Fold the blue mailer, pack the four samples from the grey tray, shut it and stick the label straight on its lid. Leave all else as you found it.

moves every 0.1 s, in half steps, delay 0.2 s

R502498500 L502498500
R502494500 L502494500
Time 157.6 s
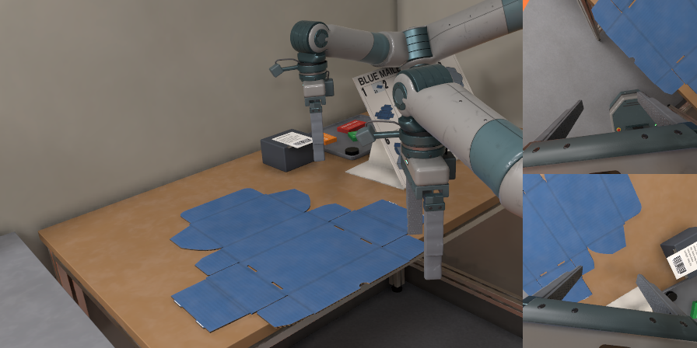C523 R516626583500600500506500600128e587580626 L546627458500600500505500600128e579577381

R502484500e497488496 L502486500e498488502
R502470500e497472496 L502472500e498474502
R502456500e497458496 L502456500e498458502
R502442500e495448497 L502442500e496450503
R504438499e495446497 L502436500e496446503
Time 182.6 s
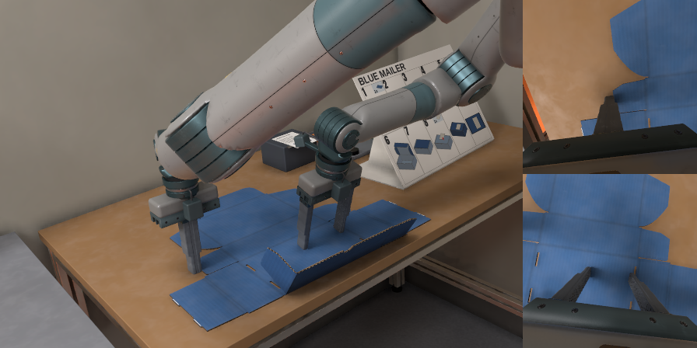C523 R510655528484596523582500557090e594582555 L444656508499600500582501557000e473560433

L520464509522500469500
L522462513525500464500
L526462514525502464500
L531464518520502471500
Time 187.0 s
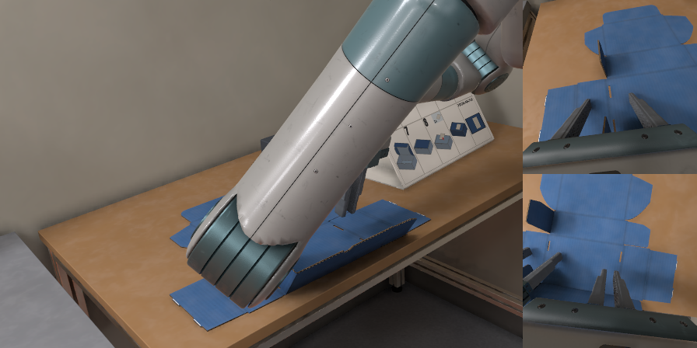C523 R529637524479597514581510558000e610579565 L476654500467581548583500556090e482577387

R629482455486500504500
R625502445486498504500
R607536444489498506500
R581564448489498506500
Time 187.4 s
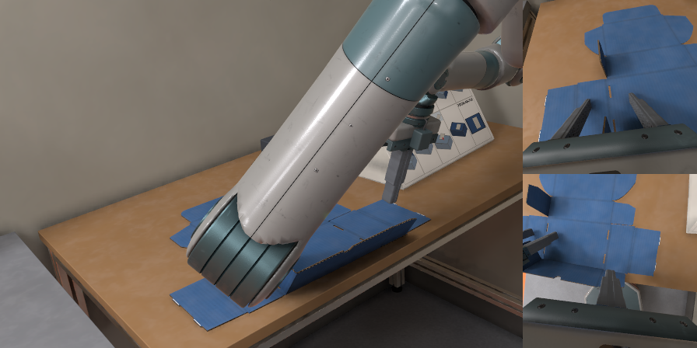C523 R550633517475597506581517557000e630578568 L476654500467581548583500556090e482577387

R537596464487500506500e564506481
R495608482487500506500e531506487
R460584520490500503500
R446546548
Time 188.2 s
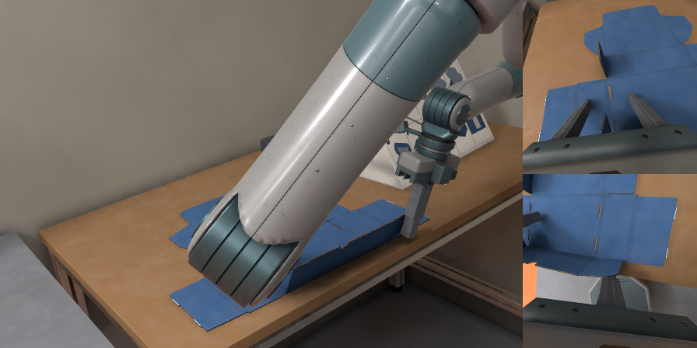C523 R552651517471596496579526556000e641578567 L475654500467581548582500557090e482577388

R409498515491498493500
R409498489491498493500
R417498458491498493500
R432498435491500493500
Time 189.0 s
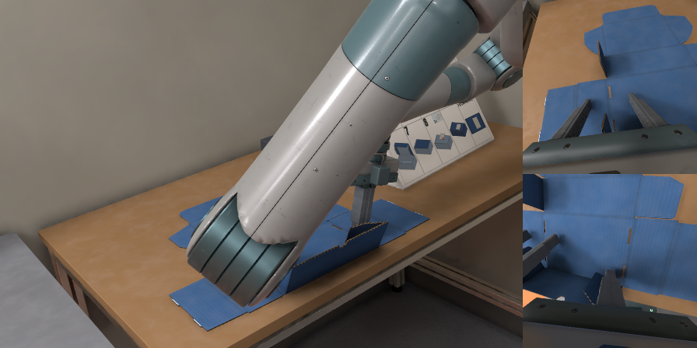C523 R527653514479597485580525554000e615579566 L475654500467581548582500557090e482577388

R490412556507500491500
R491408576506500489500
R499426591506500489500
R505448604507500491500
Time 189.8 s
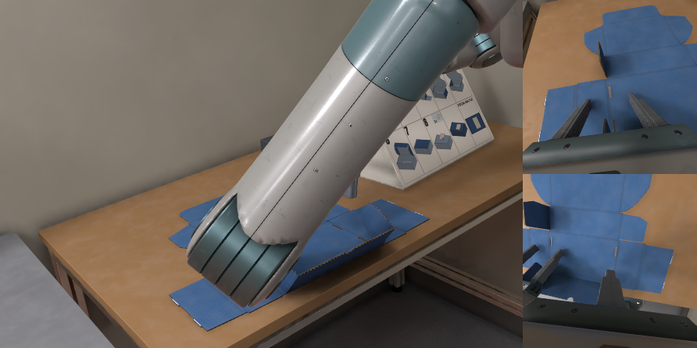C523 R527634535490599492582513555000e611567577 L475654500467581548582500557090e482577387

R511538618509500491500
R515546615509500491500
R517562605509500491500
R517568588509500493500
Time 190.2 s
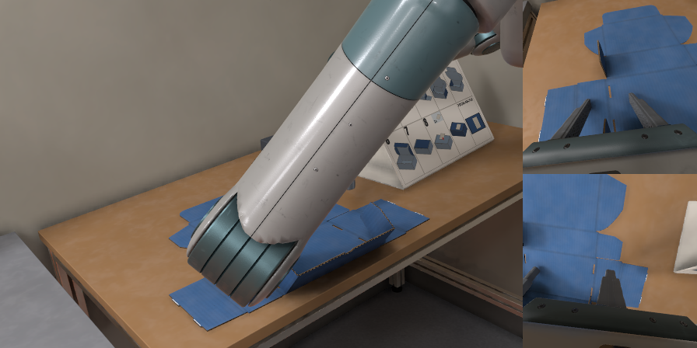C523 R529639553495600495583506556000e613563581 L475654500467581548582500557090e482577387

R512554557507500495500
R508528527
R501508508
hold
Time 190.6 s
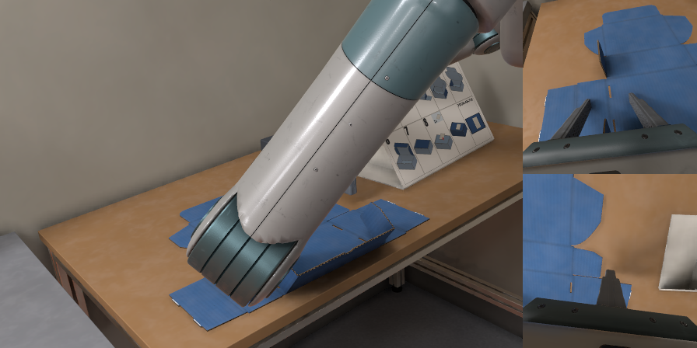C523 R532649567500600499583500556000e614563581 L475654500467581548582500557090e482577387

R500500500
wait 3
R498500498
hold
hold
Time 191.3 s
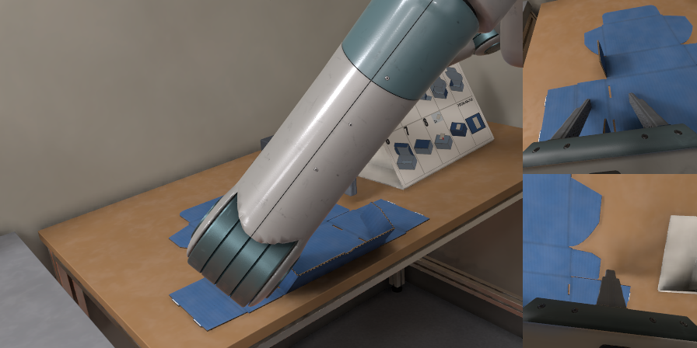C523 R532650568500600500583500556000e614563581 L475654500467581548582500557090e482577387

R500500500
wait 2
R496512501
R492526499
R488538500500498500500
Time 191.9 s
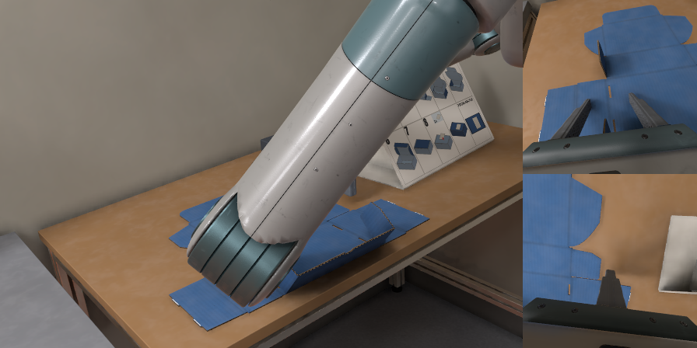C523 R532650568500600500583500556000e613563581 L475654500467581548582500557090e482577387

R486538498
R478526491500498500500
R471512482
R475502483
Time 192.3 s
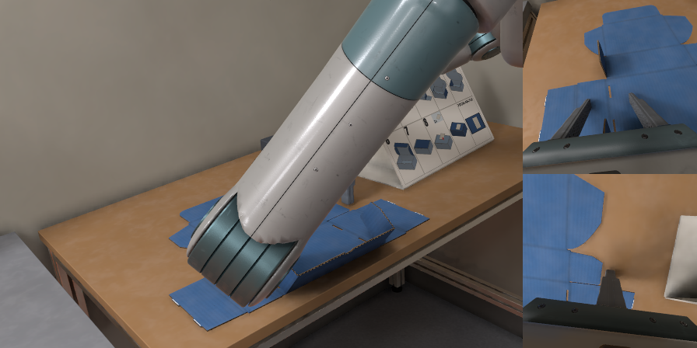C523 R529656567500600500582500557000e610566578 L475654500467581548582500557090e482577387

hold
R489494492495500509500e507494507
R489484492488500516500e529490516
R488472490481498525500
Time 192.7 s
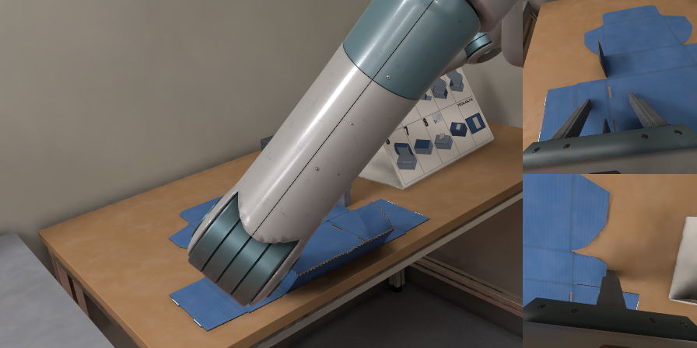C523 R528656567501600500583499556000e608566577 L475654500467581548582500557090e482577387

R486464488478498531500
R484460484477500536500
R479458481477500534500
R474460477480500527500
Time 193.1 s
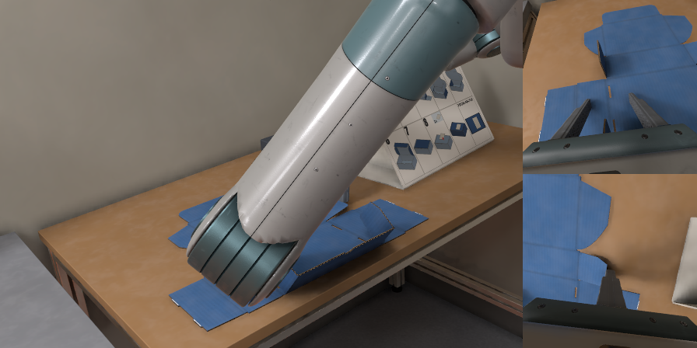C523 R527652566488599492581515556000e615564580 L475654500467581548582500557090e482577387

R470464474485498520500
R465474471
R461482467
R454490462
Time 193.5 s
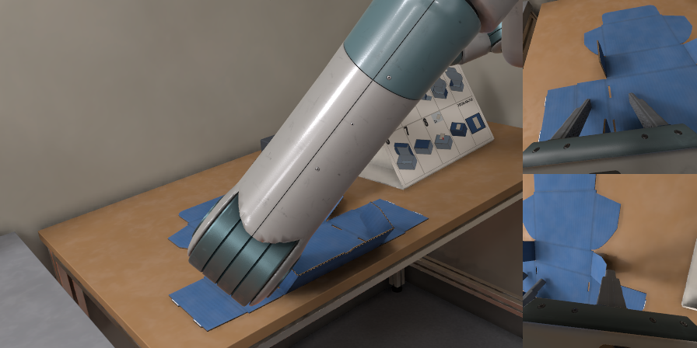C523 R523645564473594481578533554000e624563582 L475654500467581548582500557090e482577387

R450496463
R448494463
R448500461
R448512461
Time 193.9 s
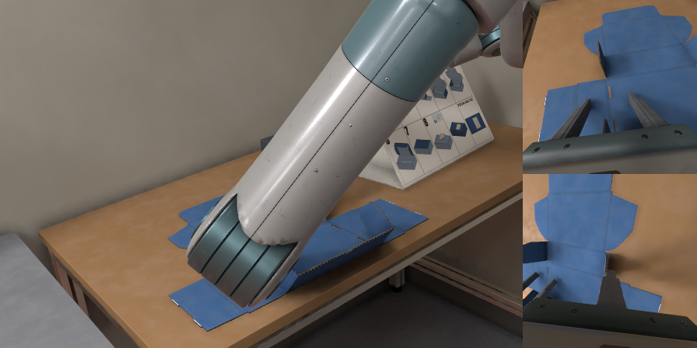C523 R515643558472594480577534554000e617565580 L475654500467581548582500557090e482577387

R448522463500500500514
R446532461503500495508
R446538461509500491524
R446546461514500482500
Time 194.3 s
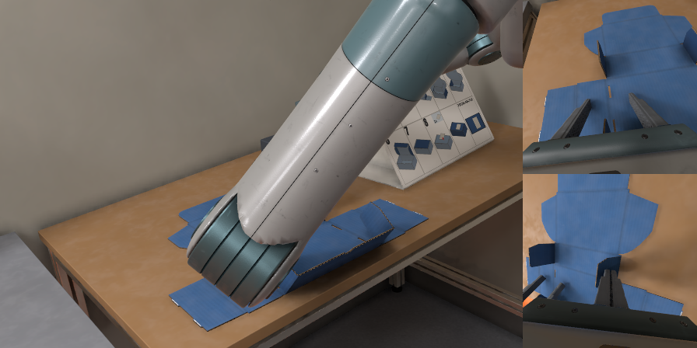C523 R506647551473594480577534554006e607569575 L475654500467581548582500557090e482577387

R450546465519500475529
R464534475519502475500e396496455
R484514488513500478500
R498488498497498478500
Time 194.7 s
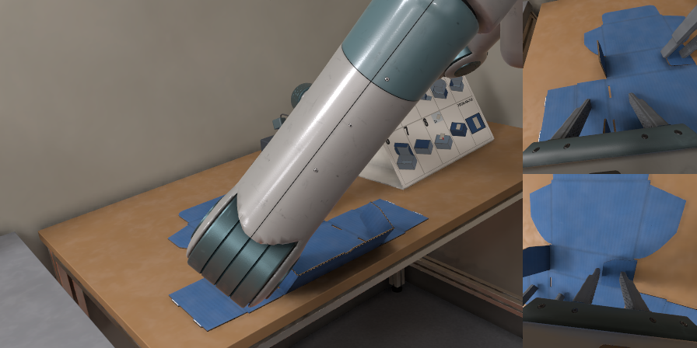C523 R498653546484598488581520556048e594571569 L475654500467581548582500557090e482577387

R512462510480496475496
R533452534471496468500
R547458548469496466489
R557480556470498464500
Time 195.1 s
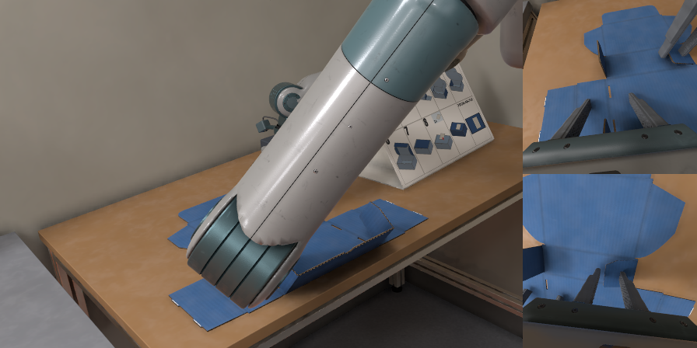C523 R499649547501599484582508557043e581565567 L475654500467581548582500557090e482577387

R553496557470498464490
R536502541471498466500
R521500519470500472500
R508496501479500481500
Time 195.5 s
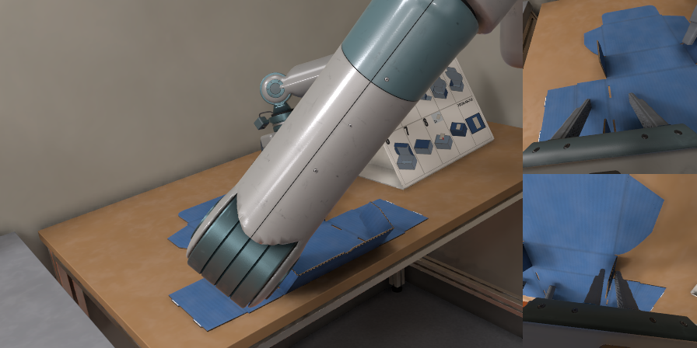C523 R507647556520593469582502557024e576561567 L475654500467581548582500557090e482577387

hold
hold
R502500502500500500490
hold
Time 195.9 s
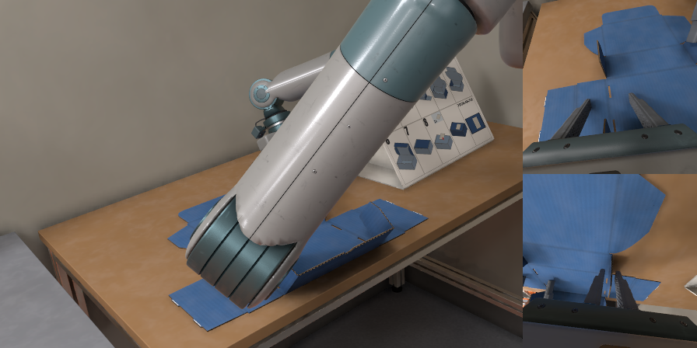C523 R509647557529586458582500557024e564558560 L475654500467581548582500557090e482577387

R500500500500500500500
hold
hold
hold
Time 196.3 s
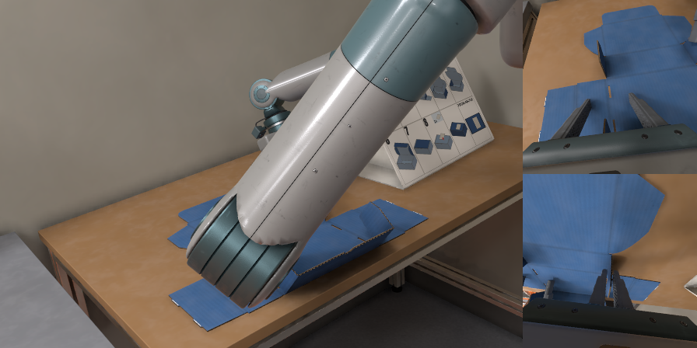C523 R509647557529586458582500557014e564557560 L475654500467581548582500557090e482577387

R502498500500500500486
hold
hold
hold
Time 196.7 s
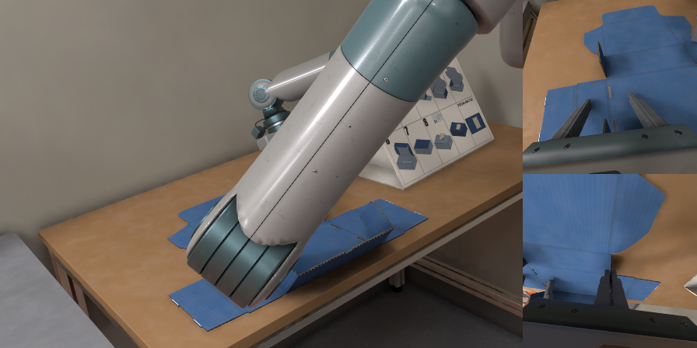C523 R508647557529586458582500557002e564557560 L475654500467581548582500557089e482577387

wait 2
R504496499509500505500 L503514495505500503494
R506492497518500512500 L505508495512500510500e517512479
R509488493527500518500 L507502493518500514488
R513486490532502524500 L509496491523500517500
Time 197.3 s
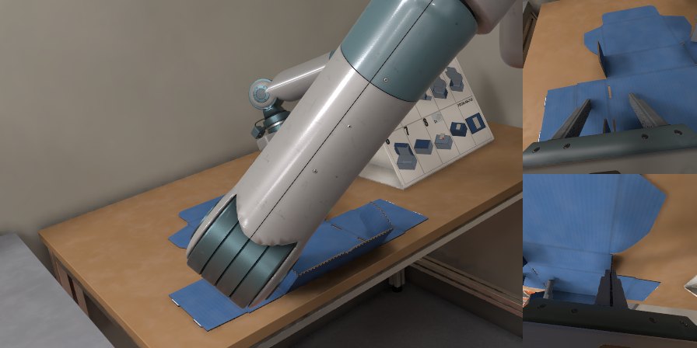C523 R508647557529587460582500557002e568559563 L475654500466580550582500557085e483578386

R514486488534502525500e586510550 L506488489527500520493
R514486486538502527500 L506480489529500522500
R514486482538500527500 L505476491529500520500
R513488480538498527500 L502492500520500515500
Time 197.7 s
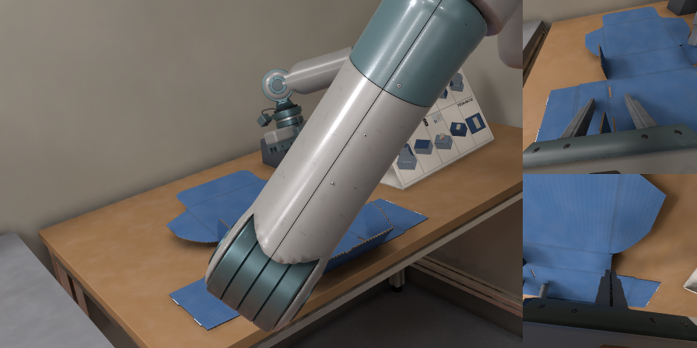C523 R510644555517596477582499557002e584561572 L476653499458567561582500557070e491582377

R513488480538498527500 L493508509511500508491
R515492480539498529500 L487510520
R515494480539500529500 L482500527500500500491
R515494478536498527500 L480496529
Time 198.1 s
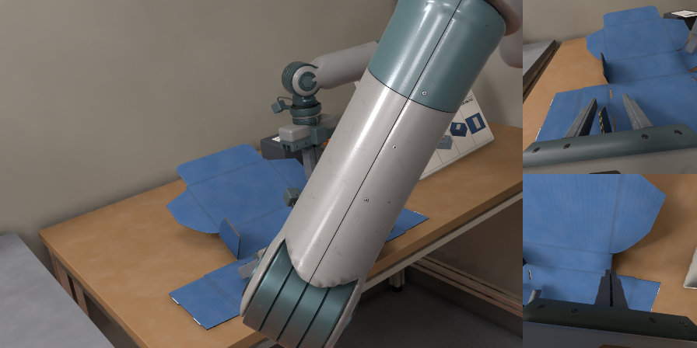C523 R512642552502600499582499557002e593563575 L476652499453556568582500557061e496585375

R515496476536498527500 L478498531500500500491
R513498476536496527500 L478500529
R514500474536498527500e517530479 L478502529502498502491e492502531
R515500476536498525500 L478506529
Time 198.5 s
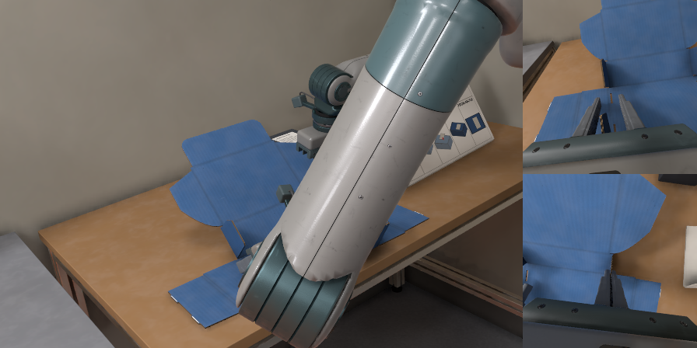C523 R514641550487597520583499556002e598566574 L473651504454557567582500557043e494584379

R514502474536498525500 L480508529
R513504476536496527500 L486510518
R513506476538496527500
R513506476538496527500 L500504500
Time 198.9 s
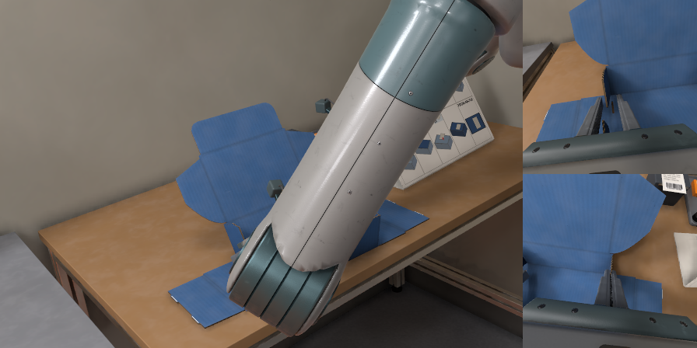C523 R517641546471585544583500556002e602574569 L469651509454558567582500557034e491584385

R513508476538498527500e502538455
R513510478538498527500e500538456
R511510480536498525500e498534456
R508506485525498517500
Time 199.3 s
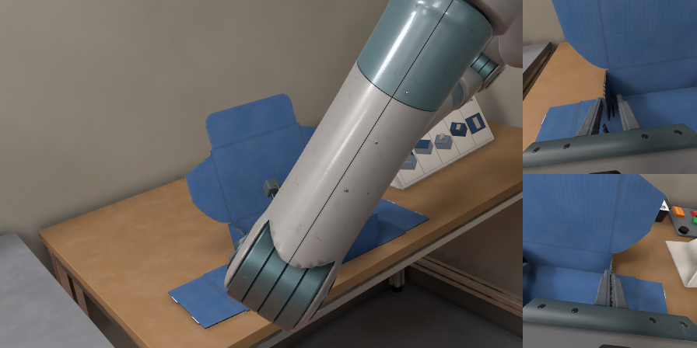C523 R519642542459568561583500556002e603580561 L468651510454558567582500557034e491584385

R505502491513498508500
hold
hold
hold
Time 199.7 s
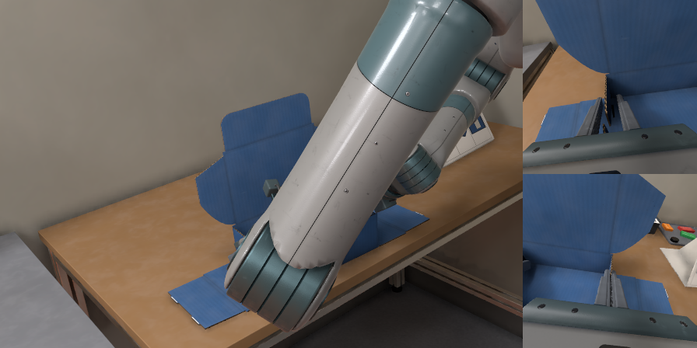C523 R521644540453555569583500556002e603584557 L468652510454558567582500557034e491584385

L505502495
L507502493
L507502493
L505502495505500503466
hold
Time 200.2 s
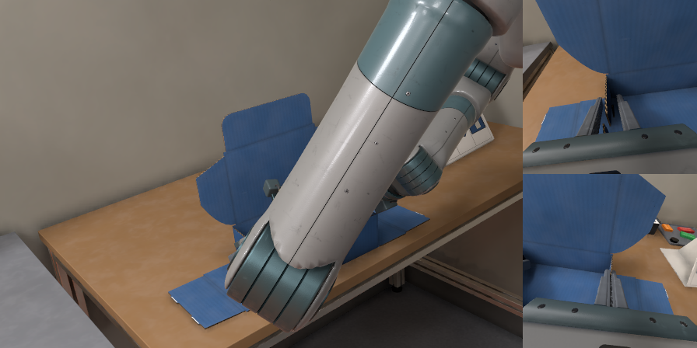C523 R521644540453555569583500556002e603584557 L468651510454558567582500557034e491584385

hold
hold
hold
L502506498503498504500
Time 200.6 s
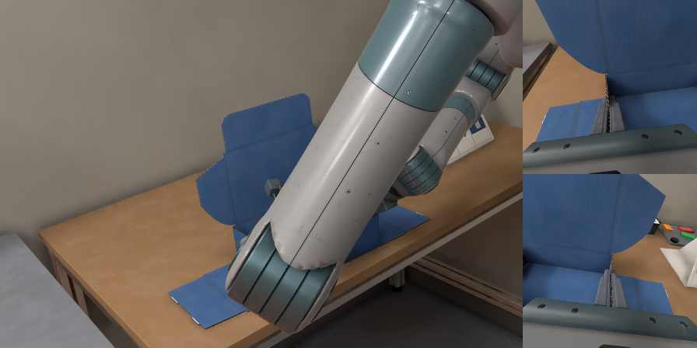C523 R521644540453555569582500557002e603584557 L469651509454558567583500556003e491584384

R499498496500498502524
hold
R502498498
R502498502502500500500
R504490499
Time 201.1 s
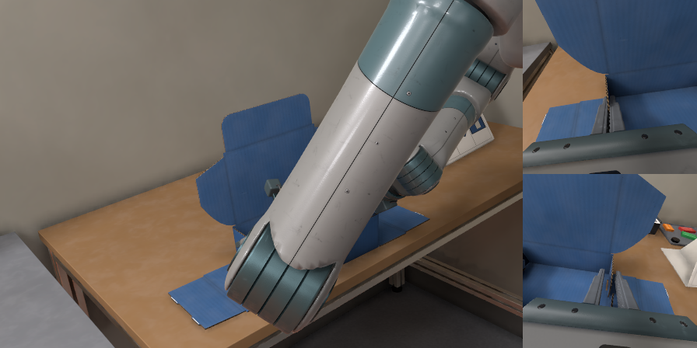C523 R520644540452555568582500557026e603584557 L469651509454558567582500557003e491584384

R510450488
R523406480498500498500e497484521 L502506498
R549394493484502488500e517468548
R578412519468502476489e547450576
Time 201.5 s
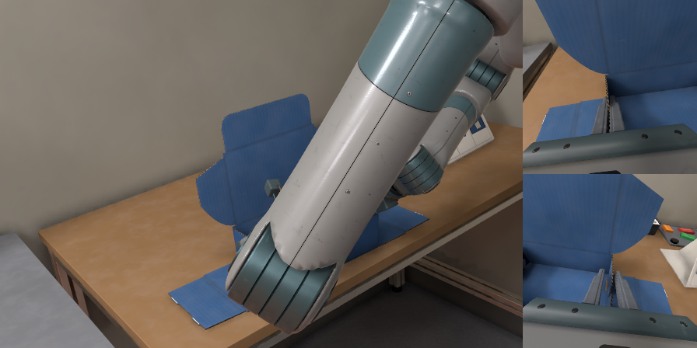C523 R521642539452555569582500557026e603584557 L469651509454558567582500557003e491584384

R601454552450502465500e589430600
R612488575439502458476e616408614
R612520591435502455500e628390613
R607536596433502453500e622380601
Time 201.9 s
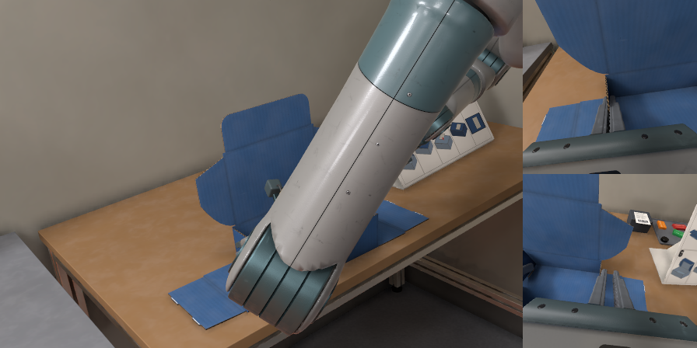C523 R534626542462573556582500557001e616572573 L469651509454558567582500557003e491584384

R593552600432502451500
R581564595433502453500
R556588579444502466500
R535604560460504478500
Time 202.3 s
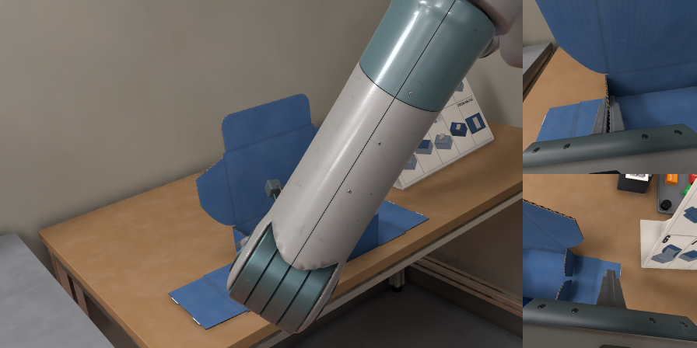C523 R552633559486596523582498557000e634554588 L469651509453557567582500557003e491584384

R519584532480502489500
hold
R502510502
R502500498500500500500
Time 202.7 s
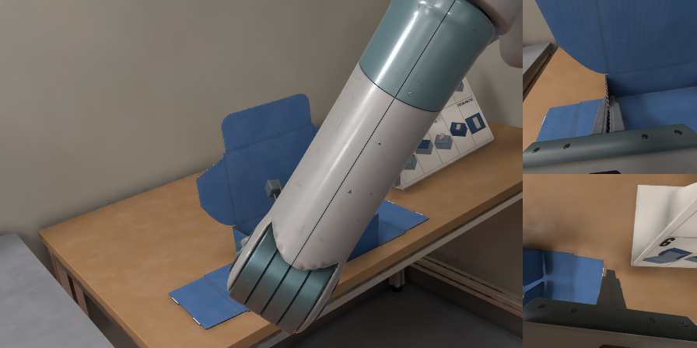C523 R558648568500600501583500556000e636553588 L469651509453558567582500557003e491584384

hold
hold
R496504501
R494514501502498500500
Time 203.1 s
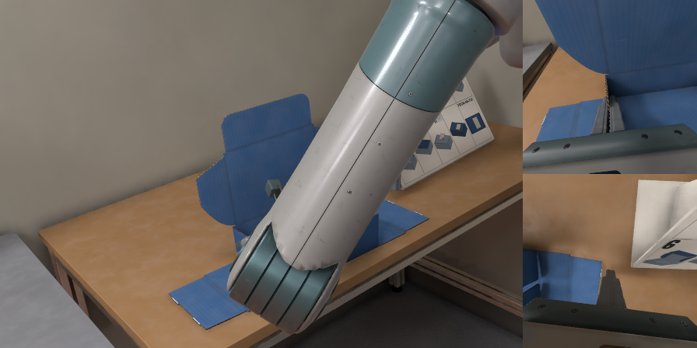C523 R558650569500600500583500556000e636553588 L469651509453558567582500557003e491584384

R494532501
R496542499
R486534490
R477518483e473514492
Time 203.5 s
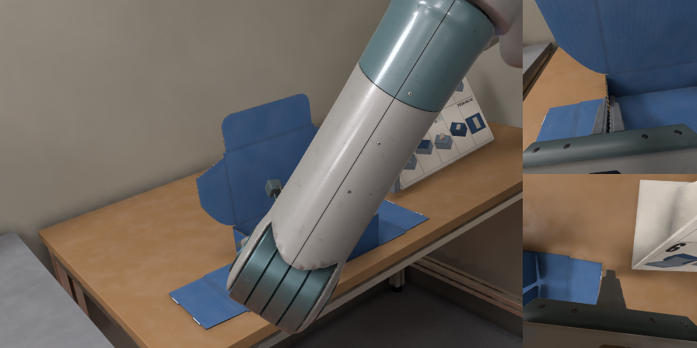C523 R557653569500600500583499556000e634556587 L469651509454558567582500557003e491584384

R478504485
R486500490
R493490491498500502500
R493478491
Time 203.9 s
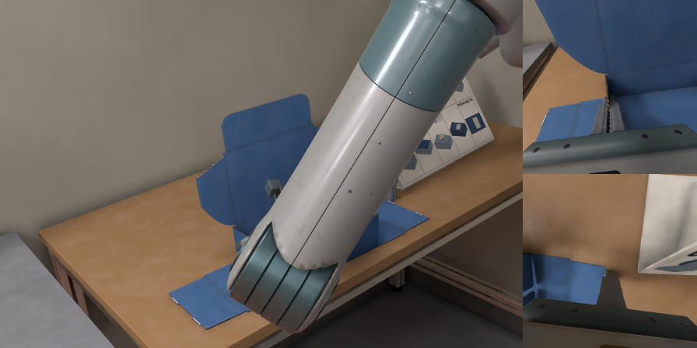C523 R555656568501600501583498556000e631557586 L469651509453558567582500557003e491584384

R490458489
R486444488
R477436481495500509500
R470436476488500516500
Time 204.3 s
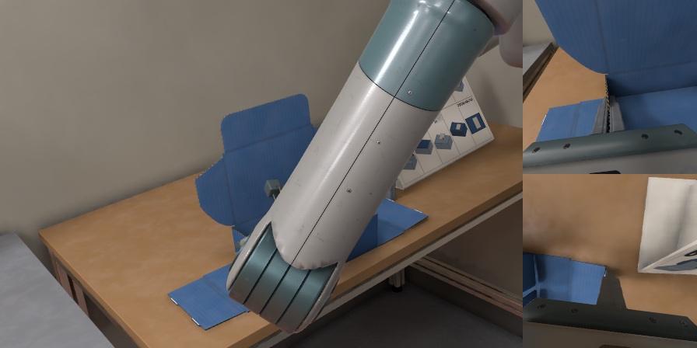C523 R555654567501600501583499556000e631556587 L468651509453558567582500557003e491584384

R461446469482500527500
R454460464477500534500
R445486457473500538500
R441510454471500539500
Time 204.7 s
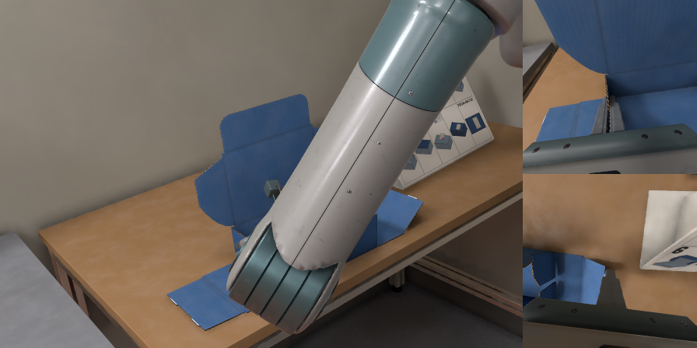C523 R550643564492600495582510556000e636552589 L468651509453558567582500557003e491584384

R450534465477500534500
R464550475482500527500e512526482
R477562483e495530482
R484564484497500507500
